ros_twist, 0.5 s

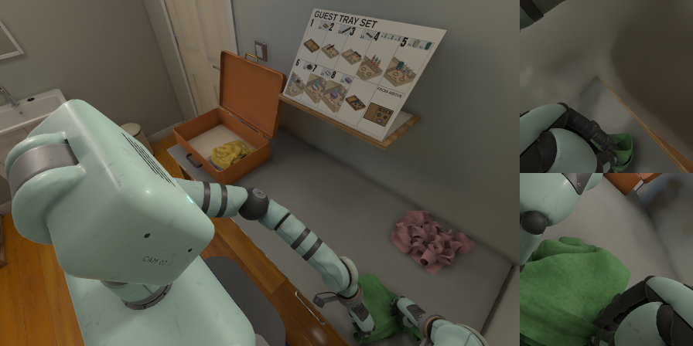R 429 -296 43, 0 0 -100, 51 86 0, 0, tips 13 38 102, 19 46 104, 7 46 104. L 328 -235 28, 0 -4 -100, 2 100 -4, 0, tips 13 -45 100, 18 -50 106, 4 -36 99. Base. Camera 62 -204 836, 42 55 -72, 75 -66 -7

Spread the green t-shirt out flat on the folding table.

right_twist: {linear: {x: 0.005, y: 0.001, z: 0.080}, angular: {x: 0.06, y: -0.05, z: -0.35}}
right_gripper: {position: 0.000}
right_thumb: {thumb_x: 0.000, thumb_y: 0.000, thumb_z: 0.000}
right_index: {index_x: 0.000, index_y: 0.000, index_z: 0.000}
right_middle: {middle_x: 0.000, middle_y: 0.000, middle_z: 0.000}
left_twist: {linear: {x: -0.017, y: 0.028, z: 0.047}, angular: {x: -0.01, y: -0.01, z: 0.28}}
left_gripper: {position: 0.000}
left_thumb: {thumb_x: 0.000, thumb_y: 0.000, thumb_z: 0.000}
left_index: {index_x: -0.001, index_y: 0.002, index_z: 0.000}
left_middle: {middle_x: 0.000, middle_y: 0.000, middle_z: 0.000}
cmd_vel: {linear: {x: 0.000, y: 0.000}, angular: {z: 0.000}}
